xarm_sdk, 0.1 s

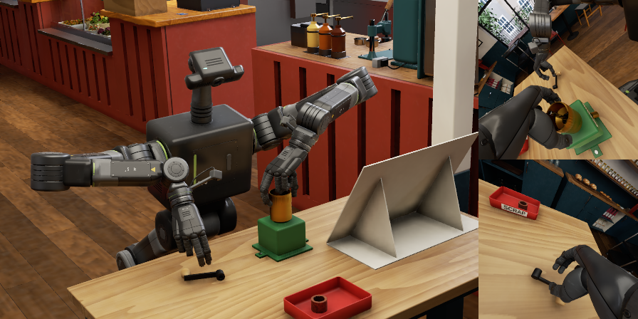R 433 -236 905, 6 15 -99, 93 -38 0, 25, tips 15 27 124, 24 67 125, 6 67 125, -10 40 66, -21 39 60. L 413 21 992, 0 1 -100, 0 100 1, 68, tips 15 -5 125, 24 -88 126, 6 -89 126, -10 -40 66, -22 -39 60. Base. Camera 1904 -1037 1736, -80 50 -33, 55 84 -6
right.set_servo_cartesian([433.3, -236.3, 904.9, -179.9, -9.0, 67.7])
right.set_gripper_position(221)
right.move_thumb(15.1, 27.2, 124.2)
right.move_index(23.7, 67.1, 125.0)
right.move_middle(6.5, 67.2, 125.1)
right.move_ring(-9.7, 40.0, 65.9)
right.move_little(-21.2, 39.3, 59.5)
left.set_servo_cartesian([413.2, 20.5, 992.4, 179.5, -0.2, 179.8])
left.set_gripper_position(605)
left.move_thumb(14.8, -5.0, 124.7)
left.move_index(23.8, -88.3, 125.9)
left.move_middle(5.8, -88.5, 125.8)
left.move_ring(-10.1, -40.3, 66.4)
left.move_little(-21.7, -39.2, 59.7)
base.move(0.0, 0.0, 0.0)

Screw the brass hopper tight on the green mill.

right.set_servo_cartesian([433.5, -236.4, 905.0, -179.9, -9.0, 67.7])
right.set_gripper_position(222)
right.move_thumb(14.9, 27.2, 124.2)
right.move_index(23.7, 67.2, 124.9)
right.move_middle(6.5, 67.2, 125.0)
right.move_ring(-9.7, 40.1, 65.6)
right.move_little(-20.9, 39.3, 59.5)
left.set_servo_cartesian([413.0, 19.9, 993.0, 180.0, 0.1, 205.8])
left.move_index(23.8, -88.2, 125.8)
left.move_middle(5.7, -88.3, 125.9)
left.move_little(-21.5, -39.2, 59.8)
base.move(0.0, 0.1, 0.0)
